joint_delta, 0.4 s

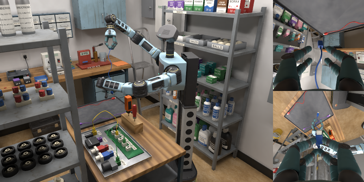R joints 130 20 -91 51 -49 104 53, 504 -81 511, 6 42 -91, -99 14 0, 10, tips 18 -11 129, 19 15 130, -19 3 132, -19 -6 132. L joints 83 31 -86 70 -43 71 18, 522 7 196, -24 -79 -57, 97 -23 -9, 35, tips 18 26 131, 19 -25 130, -19 -25 130, -19 25 131. Torso joints 736. Base. Camera 444 1620 884, -7 -91 -40, -100 9 -2

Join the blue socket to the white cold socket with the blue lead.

R516477502458500521510490t500530481i500455463m500455453r500545455 L479416522373541590427505t500502500i500497501m500497501r500503501 B500500500
